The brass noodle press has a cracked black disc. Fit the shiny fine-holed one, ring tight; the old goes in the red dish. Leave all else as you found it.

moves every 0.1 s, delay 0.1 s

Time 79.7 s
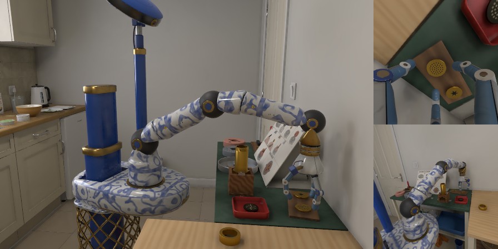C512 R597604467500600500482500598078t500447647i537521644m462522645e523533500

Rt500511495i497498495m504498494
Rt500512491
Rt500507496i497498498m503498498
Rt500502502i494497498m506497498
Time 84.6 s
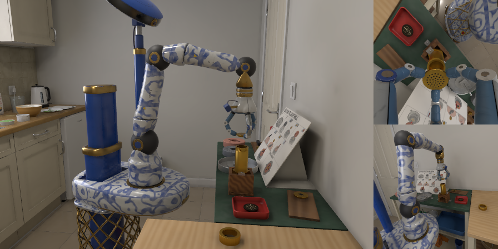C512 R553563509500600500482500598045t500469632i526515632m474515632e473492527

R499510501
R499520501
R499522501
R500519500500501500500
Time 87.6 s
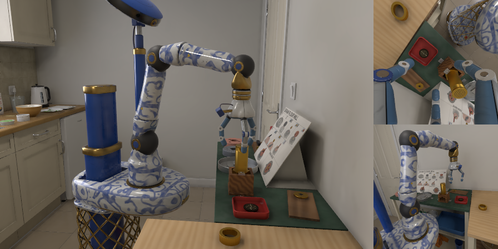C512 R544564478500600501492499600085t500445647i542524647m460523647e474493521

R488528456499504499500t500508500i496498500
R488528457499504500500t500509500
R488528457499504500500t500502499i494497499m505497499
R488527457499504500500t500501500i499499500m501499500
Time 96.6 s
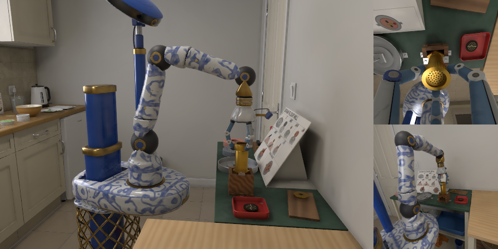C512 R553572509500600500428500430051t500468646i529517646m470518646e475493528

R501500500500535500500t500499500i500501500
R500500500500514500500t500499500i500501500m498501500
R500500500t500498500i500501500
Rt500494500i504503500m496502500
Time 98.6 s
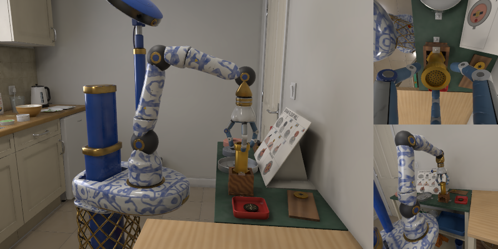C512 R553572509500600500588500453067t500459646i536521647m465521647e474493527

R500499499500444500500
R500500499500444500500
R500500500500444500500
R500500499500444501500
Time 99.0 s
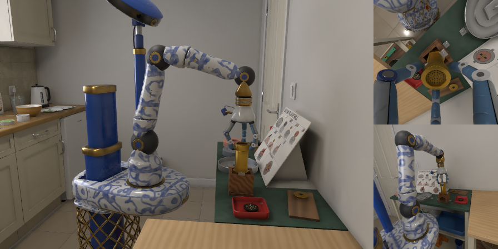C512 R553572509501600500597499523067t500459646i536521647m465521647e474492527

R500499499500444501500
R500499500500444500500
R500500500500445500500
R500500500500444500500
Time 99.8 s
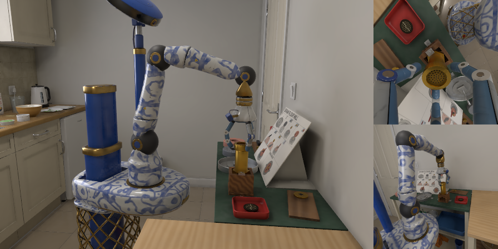C512 R553571509500600500471501596067t500459646i536521647m465521647e474493526

R500500499500480500500t500504500i496497500
Rt500505500i495497500m504498500
Rt500505500i495498500m501500500
R500499500500500500500t500505500i499499500m500501500
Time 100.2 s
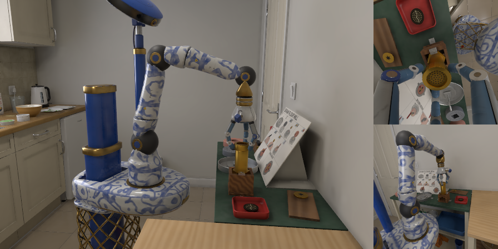C512 R553571509500600500440501580058t500463647i532518647m468518647e474493526

Rt500505500i500500499
Rt500502500
R500500500500507500500t500509497i486492495m513493496
R499500500500528500500t500521491i471484487m528484488
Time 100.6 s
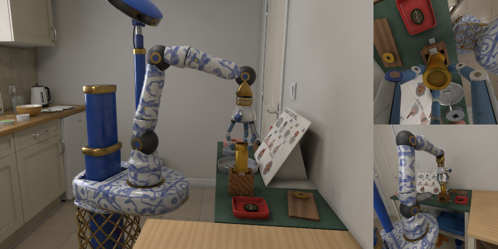C512 R553571509500600499441501580055t500468647i532518646m467519647e474493526

R499500500500547500500t500531485i460478477m538478478
R499500500500556500500
R499499500500557500500
R500499501500557500500t500529486
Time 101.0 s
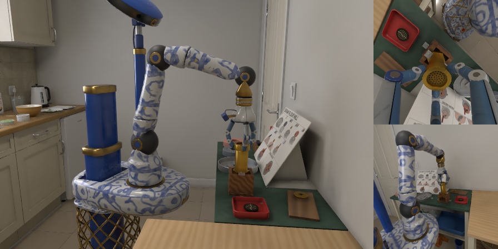C512 R553572509500600500493500600050t500470646i530516646m470517646e474493526

R500499501500557500500
R500499501499557500500
R500499501499557500500
R501499501500557499500
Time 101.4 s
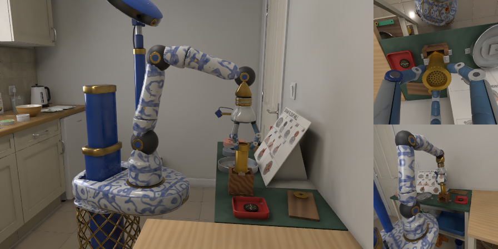C512 R552572509500600500576500565050t500470646i530516646m470517646e474493527

R501499501500557499500
R501499501500558500500i461481478
R501499500500557500500
R502499500499557500500
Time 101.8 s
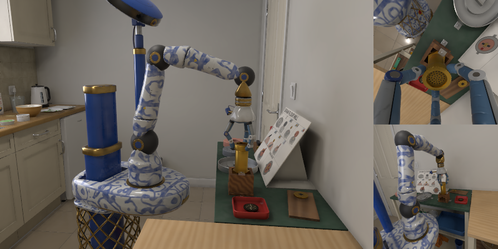C512 R552572510500600500599500488050t500470646i530516646m470517646e474492527

R502499500499557500500
R502499500499558500500
R502499499500558500500
R502499499500558500500
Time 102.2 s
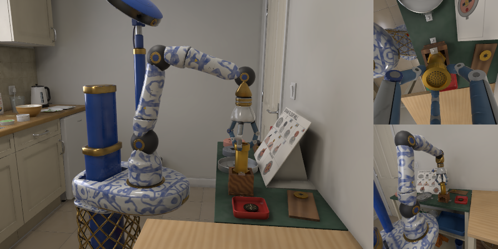C512 R553572510500600500557500418050t500470646i529516646m469517646e474493527

R501499499499557500500
R501499499499557500500m538481479
R501499499499557500500
R501499499500556500500
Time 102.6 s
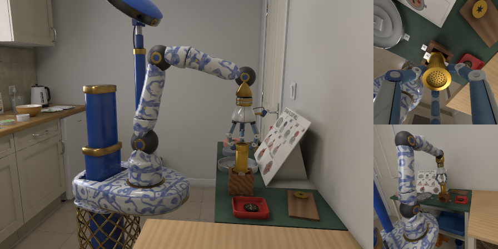C512 R553572510500600500478500403050t500470646i529516646m469517646e475493528

R501499499500557500500t500520492i474486489m527487489
R500499498500558500500t500505499i493496499m507496499
R500499499499551500500t500499500i501500500m499500500
R500500499500529500500t500499500i501501500
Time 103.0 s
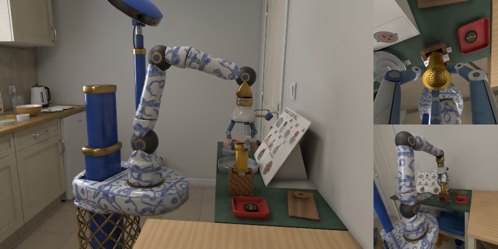C512 R553572509500600500413500450052t500469646i530517646m468518647e475493528

R500500500500510500500t500499499m499500499
Rt500498500i501501500m499501500
Rt500492500i505503500m495503500
Rt500492500i506504500m495503500
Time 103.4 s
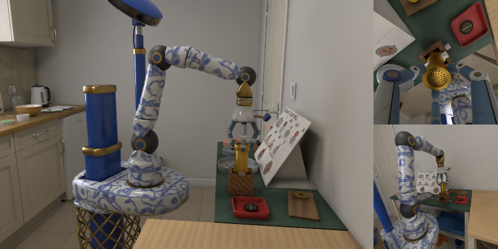C512 R553572509500600500406500465057t500466646i532518646m467519646e475493528

Rt500494500i504503500m497502500
R500500500500493500500i501501500m500501500
R500500500500473500500m501500500
R499500500500454500500
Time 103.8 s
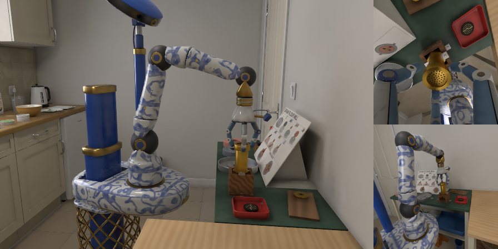C512 R553572509500600500410500457068t500459646i537521646m463521646e475493528

R499500500500445500500
R500499500500444500500
R500499500500444501500
R499500500501444501500
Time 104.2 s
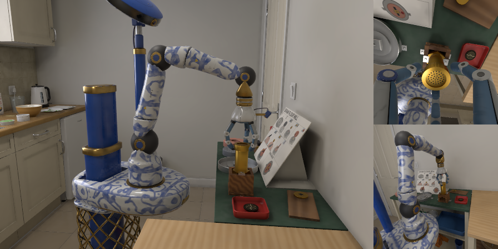C512 R553572509501600499466500406068t500459646i536521646m464521646e475493528

R499500500501444500500
R499500499500444500500
R500500500500444500500
R500500500500444500500
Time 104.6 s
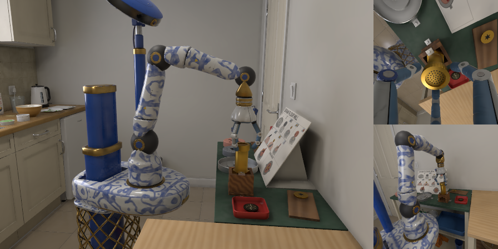C512 R553572509500600500536499407068t500459646i536521646m464521646e475493527

R499500499500445500500
R499500499500444501500
R500500500500444501500
R500500499501444500500
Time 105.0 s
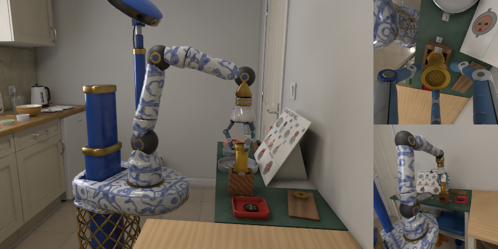C512 R553572509500600499596500472068t500459646i536521646m464521646e474493527

R499499500501444500500
R500499500500444500500
R500500499500444500500
R500500499500444500500
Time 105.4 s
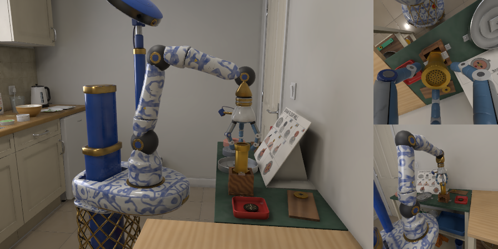C512 R553572509501600500586500550068t500459646i536521646m464521646e474493527

R500500499500443501500
R500500500500444500500
R501500500500445500500
R500500500500445500500
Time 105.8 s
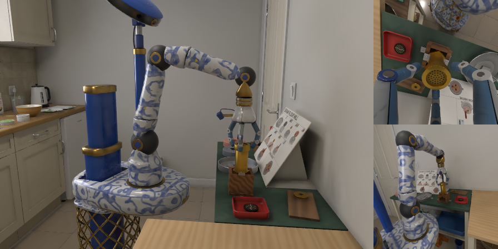C512 R553572509500600500522500598068t500459646i536521646m464521646e474493526

R500500500500444500500
R500500500500449500500t500503500i497499500m503498500
R500499499500465500500t500504500i496498500m504498500
R501500499500481500500t500504500i496498500m504498500
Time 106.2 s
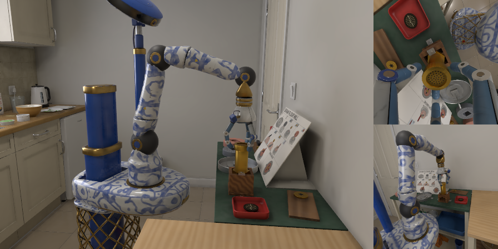C512 R553572509500600500449500586065t500460646i535520646m465520646e474493526

R500500500500492500500t500504500i496498500m504498500
Rt500504500i496498500m504498500
R500499500t500504500i496498500m501499500
Rt500504500i500501500m499500500
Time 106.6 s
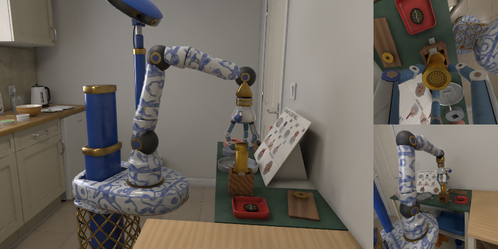C512 R553572509500600500440500580056t500466646i532518647m468518647e474493526

R500500500500501500500t500504500
R500500500500504500500t500502500i496497499m504498499
R500500500500513500500t500513495i480488492m520489493
R499500500500532500500t500525489i467481483m533481484
R499500500500548500500t500530485i461478477m537478478
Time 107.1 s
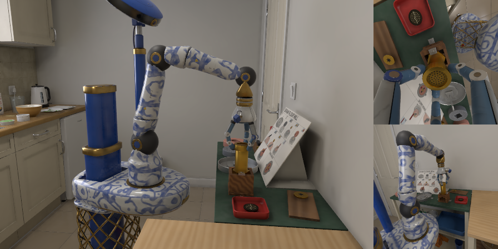C512 R553572509500600500444500583055t500467647i531518647m468519646e475493526

R499499500500555500500t500529486i462479478
R499499500500556500500m536478479
R500499501500556500500
R500499501499556500500
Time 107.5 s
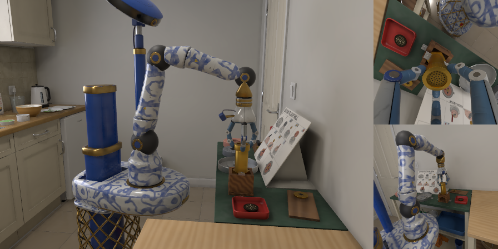C512 R553572509500600500509500600051t500469646i530517646m470518646e474493526

R500499501499557500500
R500499501500556500500
R500499501500556500500
R501499501500556500500
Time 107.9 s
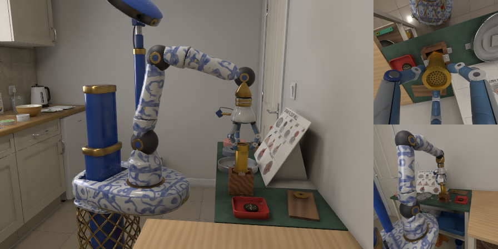C512 R552572509500600500585500553051t500469646i530516646m471518646e474493527

R501499501499556500500i462481478m535477479
R501499500499557500500
R501499500500557500500
R501499500500557499500
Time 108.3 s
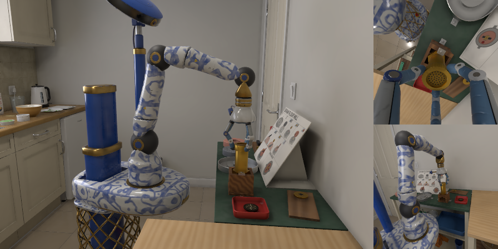C512 R552572510500600500597500475051t500469646i530516646m470517646e474493527

R501499500499556500500
R501499500499557500500
R501499499500556500500
R501499499500557500500
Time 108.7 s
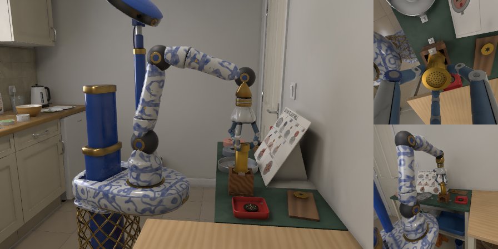C512 R553572510500600500547500412051t500469646i529517646m470517646e474493527

R501500499499557500500
R501500499499556500500
R501499499500557500500
R501499499500556500500t500520492i474486489m525484489
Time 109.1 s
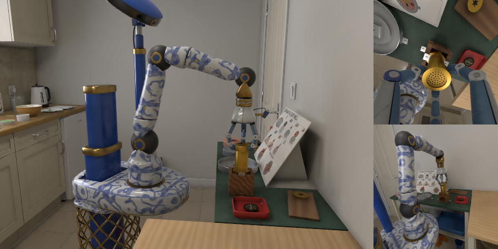C512 R553572510500600500466500406051t500469646i529517646m469517646e475493528

R500500499499556500500t500505499i494496499m507496499
R500500499499550500500t500499500i501500500m500501500
R500500500500529500500t500499500m499501500
R500500500500510500500t500499500i501501500
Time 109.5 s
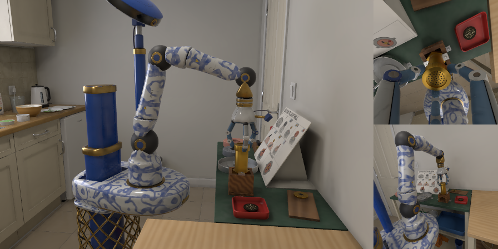C512 R553572509500600500410500457054t500467646i531517646m468518647e475493528

Rt500498500i501501500m498500500
Rt500493500i504503500m496502500
Rt500493500i504503500m495502500
Rm498502500
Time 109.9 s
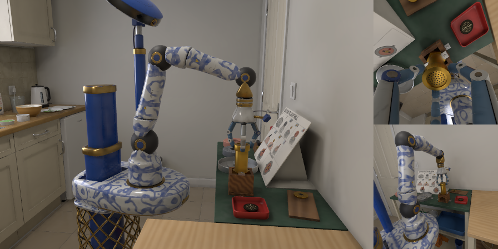C512 R553572509500600500406500466060t500464646i533519646m466519647e475493528

R500500500500491500500
R500500500500472500500
R500500500500455500500
R499499500501448500500
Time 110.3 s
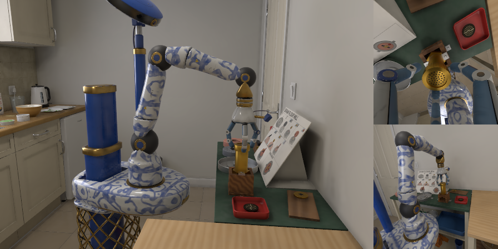C512 R553572509500600499414500449067t500459646i536521646m464521647e475493528

R499499500501447500500
R500500500500446500500
R500500500500446500500
R499500500500447500500
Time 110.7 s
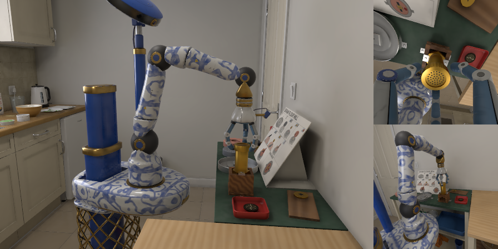C512 R553572509500600500473500404067t500459646i536521646m464521647e475493527

R499500500500447500500
R499500500500448501500
R500500500500448501500
R500500499501448500500
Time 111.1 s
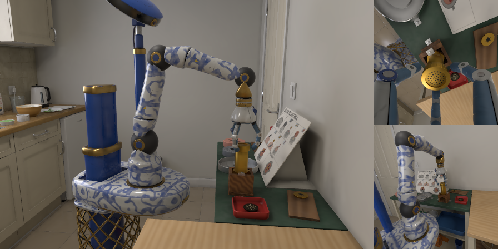C512 R553572510501600500540499408067t500459646i536521646m464521647e475493527

R500499499501447500500
R499499500500447500500
R499500500500447500500
R500500500500447500500
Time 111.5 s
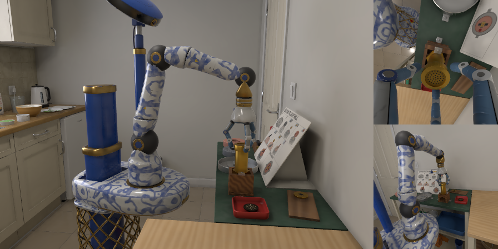C512 R553572509500600500596500471067t500459646i536521646m464521647e474493527

R500500499500446500500
R500500499500447500500
R500500500500447501500
R500500500500447501500
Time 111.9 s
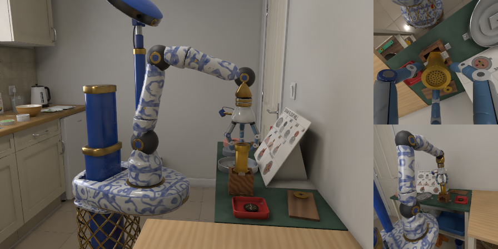C512 R553572509501600500589499546067t500459646i536521646m464521647e474493527

R500500499500447500500
R500499499500447500500
R500499500500447500500
R500500500500446500500
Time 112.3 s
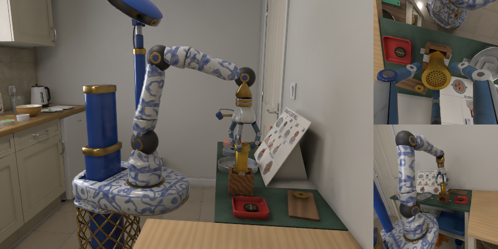C512 R553572509500600500531500595067t500459646i536521646m464521647e474493526

R500500500500446500500
R500500500500447500500
R501500500501453500500t500504500i497498500m504498500
R501499500500468500500i496498500m504497500
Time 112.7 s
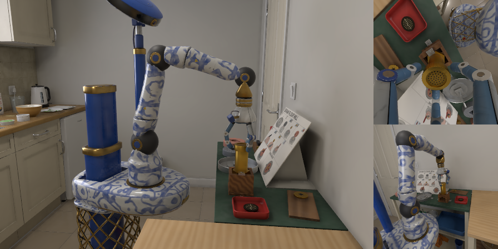C512 R553572509500600499455501589067t500459646i536521646m464521647e474493526

R500499499500483500500t500504500m504497500
Rt500504500i496498500m504497500
R500500500t500504500i496498500m504497500
R500500500500500500500t500504501i496498501m501500500
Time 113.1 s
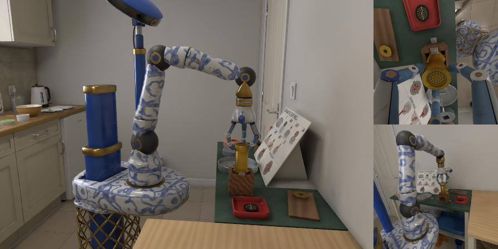C512 R553572509500600500429500571058t500464646i532519646m468518647e474493526

Rt500504501i501500501m500501500
Rt500503499i495497498m506497498
R500500500500509500500t500514495i480488492m522487492
R500500500500529500500t500525489i467481482m535480482
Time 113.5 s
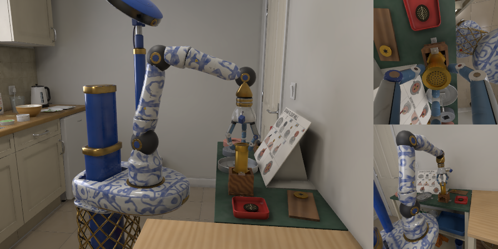C512 R553572509500600500430500571054t500467647i531518647m469518647e474493526

R500500499500547500500t500530486i462479478m538477477
R499500499500554500500t500529486
R499500500499555500500
R499499500499556500500
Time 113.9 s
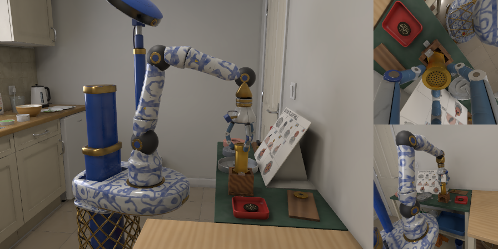C512 R553572509500600500489500599051t500469646i530516646m471518646e474493526

R500499500500556500500t500528487i462481478
R500499500500556500500
R500499500500555500500
R500500501500556500500
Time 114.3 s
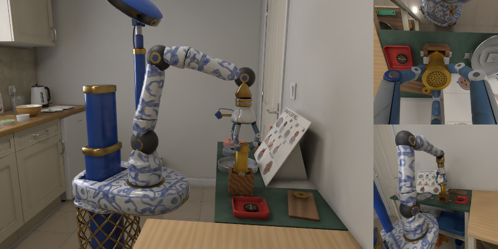C512 R552572509500600500565500576051t500469646i530516646m471518646e474493526

R500500501499556500500
R500499501499557500500
R501499501500556500500m536476478
R501499500500555500500
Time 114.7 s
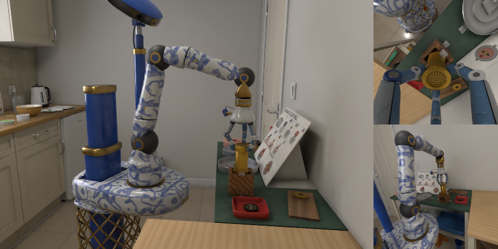C512 R552573509500600500600500506051t500468646i529516646m471518646e474492527

R501499500500556500500
R501499500500556500500
R501499500500557500500
R501499500499556500500i463482479
